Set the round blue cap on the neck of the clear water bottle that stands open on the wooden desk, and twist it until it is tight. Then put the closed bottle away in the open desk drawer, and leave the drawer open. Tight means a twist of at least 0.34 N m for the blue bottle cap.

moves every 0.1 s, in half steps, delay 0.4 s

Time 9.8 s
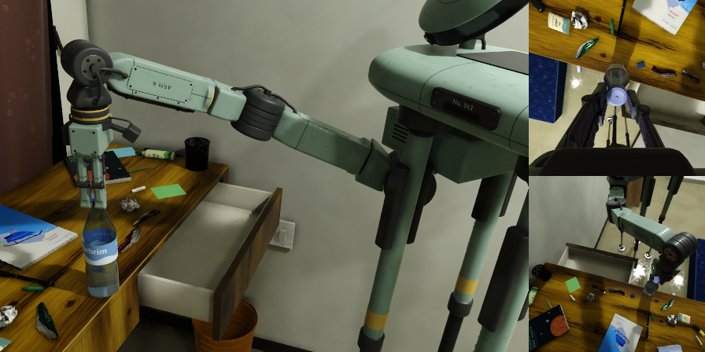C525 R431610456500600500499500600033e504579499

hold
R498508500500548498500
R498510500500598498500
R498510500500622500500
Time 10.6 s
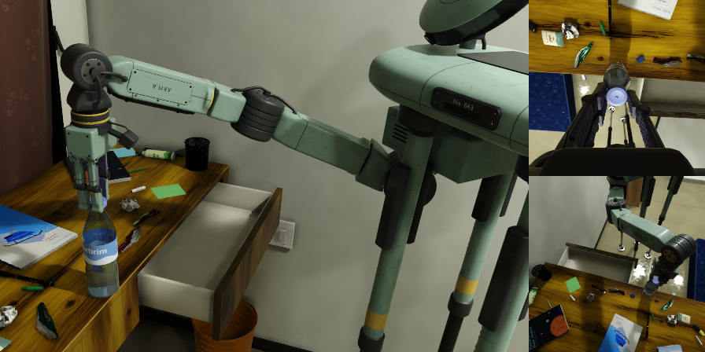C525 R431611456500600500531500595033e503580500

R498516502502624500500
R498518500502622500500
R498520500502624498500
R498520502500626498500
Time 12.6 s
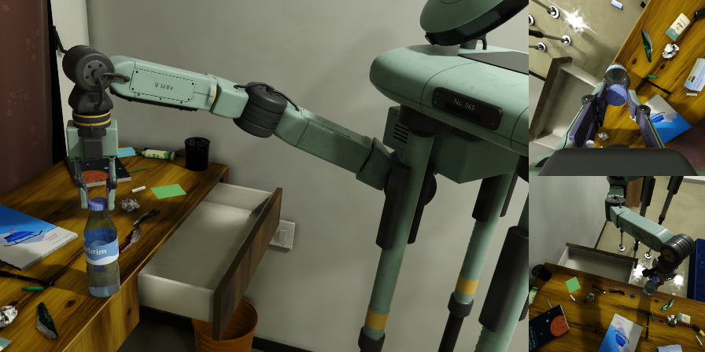C525 R431612456499600500404499472033e504578501

R500500498500500500506
R500498500500500500500
hold
R500498500
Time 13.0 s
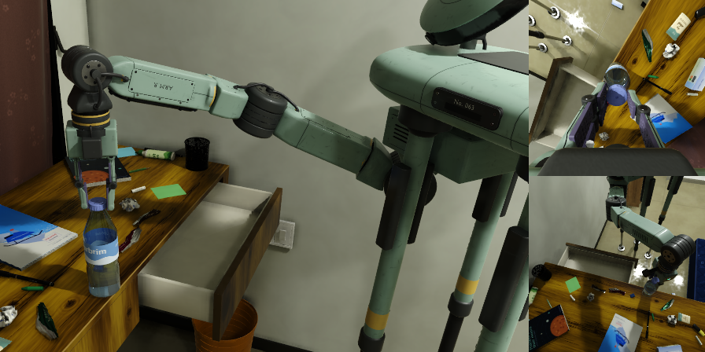C525 R431612456500600500404500472033e504578500

R500488500500498500500
R500476500
R500478498500496500500
R500490500500496500480
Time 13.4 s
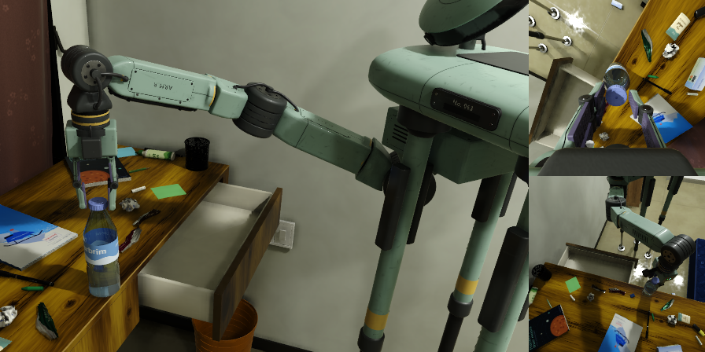C525 R431612456500600500404500473039e504577501

hold
R500500500
hold
hold
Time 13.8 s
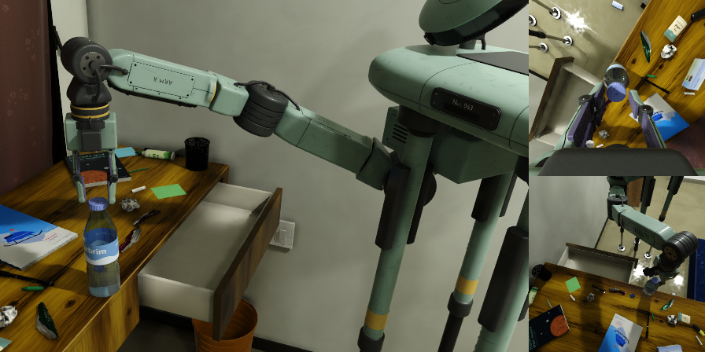C525 R431608456500600500404500471039e505576498

hold
R500504500
R500516500
R498530500502502498500
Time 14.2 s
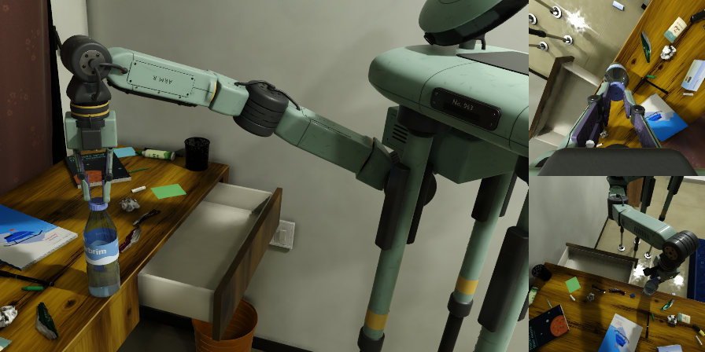C525 R431608456500600500405500470021e505576498

R496536500502510498500
R496546500502522498500
R494548501500544498500
R494548501500564496500
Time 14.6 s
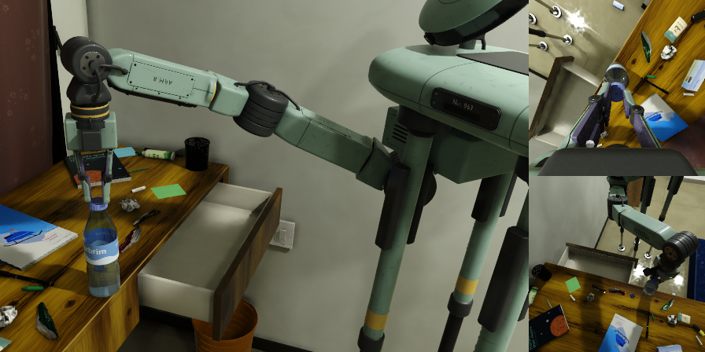C525 R431609456500600500405500470019e505576499

R494548501502574496500
R492548501502578496500
R492548501502578498500
R490548501502574498500
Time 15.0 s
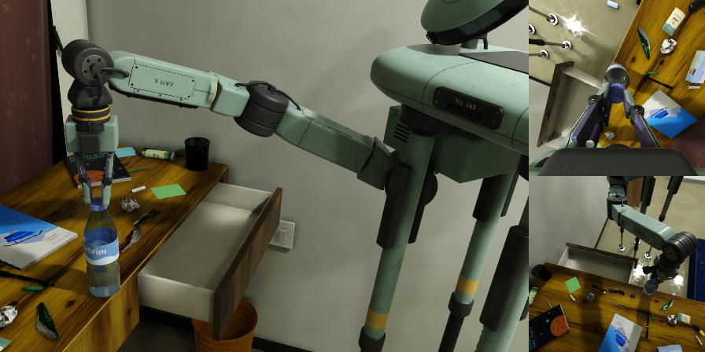C525 R431609456499600500401499486020e505576499

R490548503502548498500
hold
R491548505502508498500
hold
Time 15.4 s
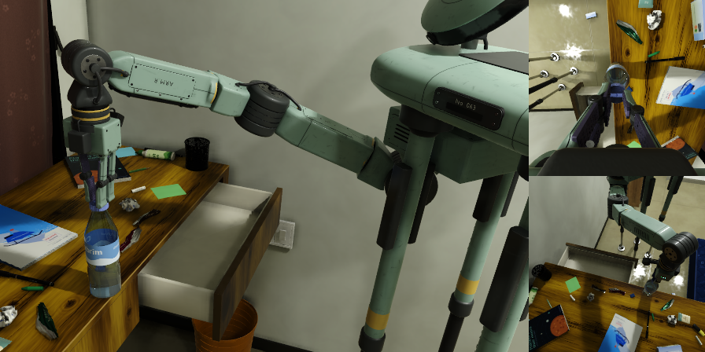C525 R431609455500600500407500537019e505576498

hold
R495520505502504498503
R495498505502504500526
R497494504
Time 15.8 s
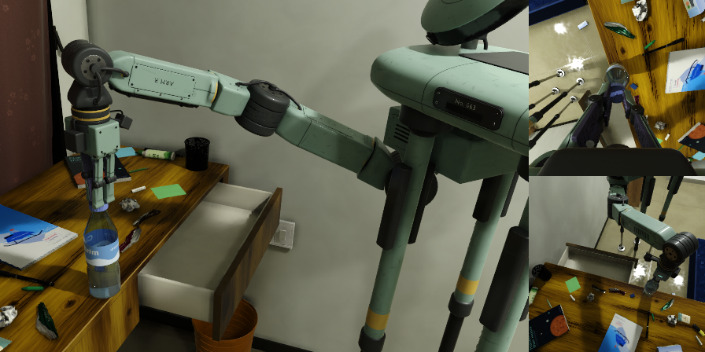C525 R431609455500600500416500554019e505576499

R500494502
hold
hold
hold
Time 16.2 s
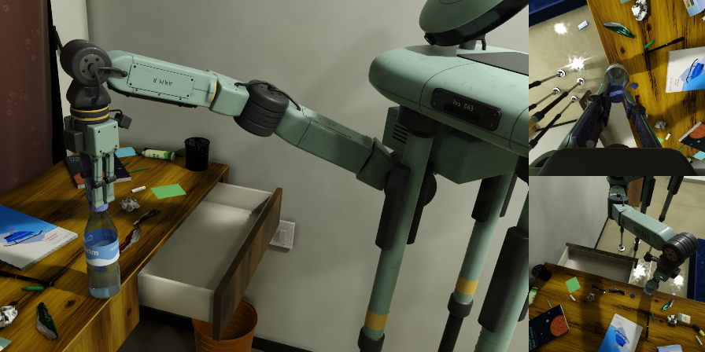C525 R431609455501600500417501555025e505576498

R500502500498500500510
R500510502490498503500
R500520504483494508523
R503530506473492513500e502526604
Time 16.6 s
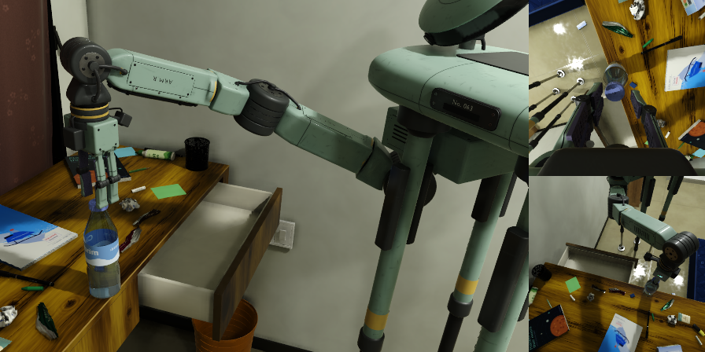C525 R431608456500600500417500556046e505575498

R507538505468490516519
R505540505466490516500
R505540505466490516509
R504540503466490516500
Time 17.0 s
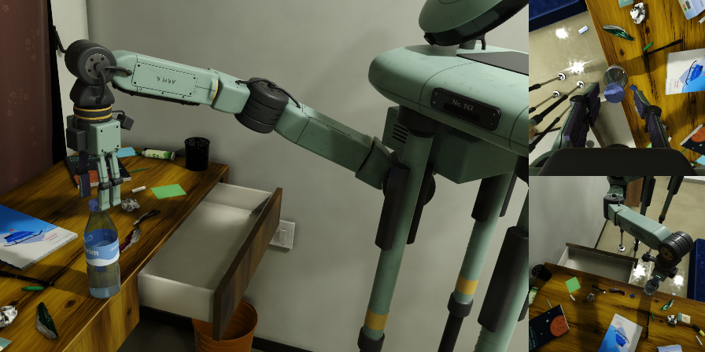C525 R431610456497600495416501554060e505576505

R503544506464490518504
R502548504464492518500
R500554502466492518496
R500558496470494516500
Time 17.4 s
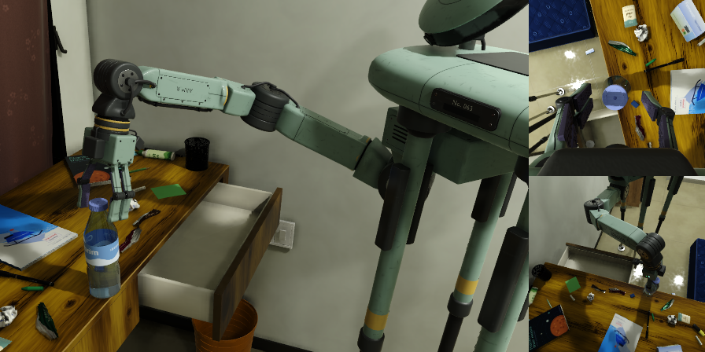C525 R432618457487595472412502548082e508584528

R495560491475496513492
R495554489483498508500
R495540489493498505500
R497524492496500502500
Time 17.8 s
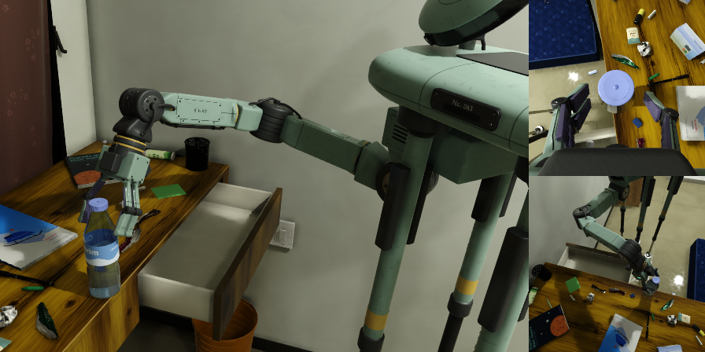C525 R432628457477583448409501542086e513600545

hold
hold
R500500502500500500460
R500500500500500500460
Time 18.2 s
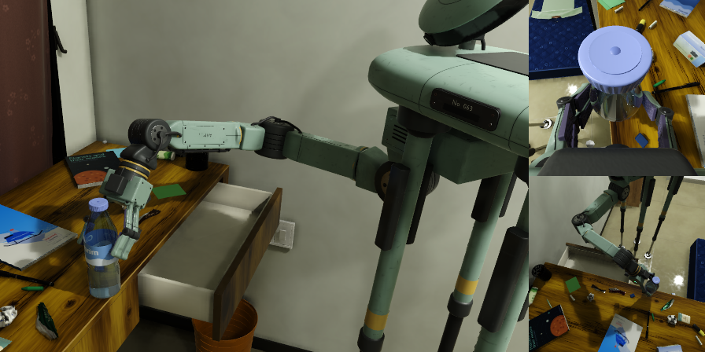C525 R431639455473574438408500540078e516612550

R500500500500500500460
R500500500500500500460
R500500500500500500460
R500500500500500500490
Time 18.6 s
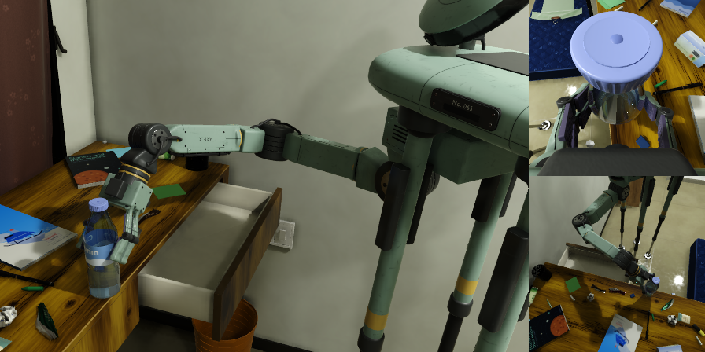C525 R431640455473573437408500540078e516613550

R500500500500500500490
R500500500500500500490
hold
hold
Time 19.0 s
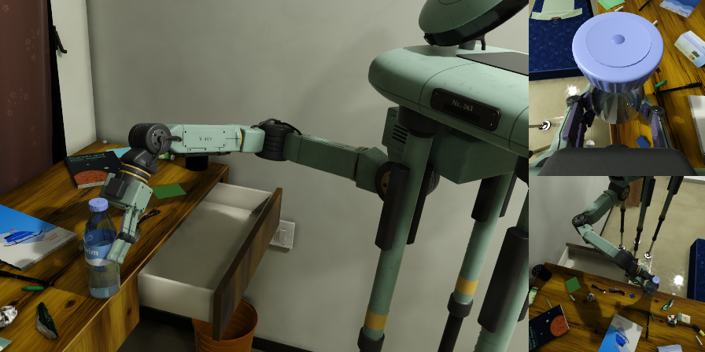C525 R431640455473573437408500540062e516613550

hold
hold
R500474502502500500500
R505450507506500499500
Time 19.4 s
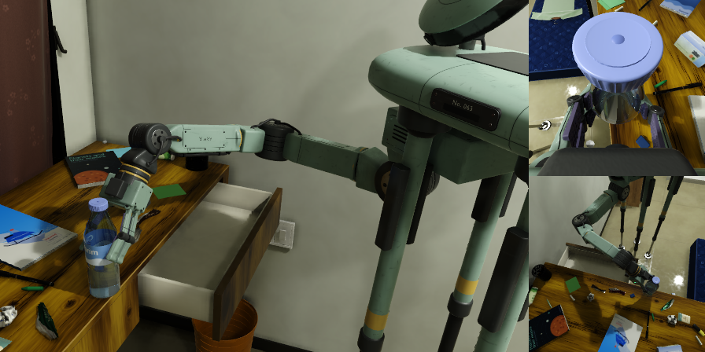C525 R431640455473573437408500540061e516613550

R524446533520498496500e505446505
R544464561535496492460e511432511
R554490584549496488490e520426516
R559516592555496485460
